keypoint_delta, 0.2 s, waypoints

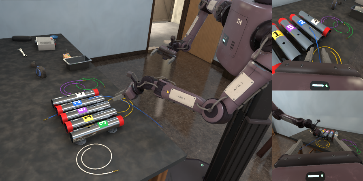R 203 510 1215, -52 7 -85, -85 -15 50, 110. L -37 645 949, -76 62 20, 26 0 97, 27. Camera 1529, 6 53 85, 99 -11 0

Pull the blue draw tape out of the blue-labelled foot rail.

R500500500500500500500500500 L488519506500500495502500504
